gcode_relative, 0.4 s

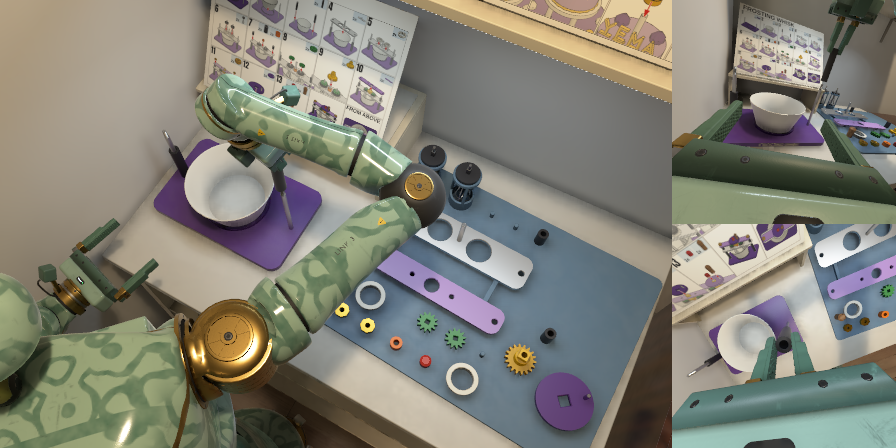R 402 -362 1114, 13 -22 -97, -86 -50 0, 21. L 391 -64 979, 48 -88 4, -88 -48 -1, 110. Base. Camera -190 -333 2025, 43 -9 -90, -29 -96 -4

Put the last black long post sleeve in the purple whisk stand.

T1 G91 G1 X1.0 Y-0.4 Z-13.0 A0.0 B0.0 C0.0 S0.0
